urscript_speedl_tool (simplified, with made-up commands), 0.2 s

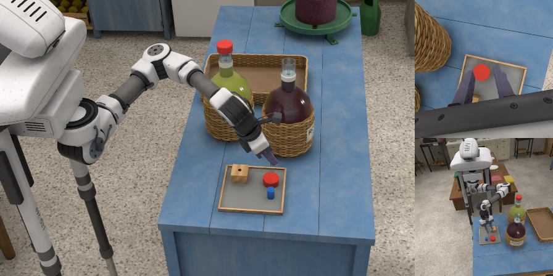R 97 1171 1280, 44 89 13, 27 1 -96, 34. Base. Camera 2167, -5 65 76, 100 7 0

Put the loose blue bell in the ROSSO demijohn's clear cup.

speedl(in_tool([-0.133, 0.096, 0.137, -0.05, 0.06, 0.05]), a=5)
rq_move(176)
set_base([0.000, 0.000, 0.00])
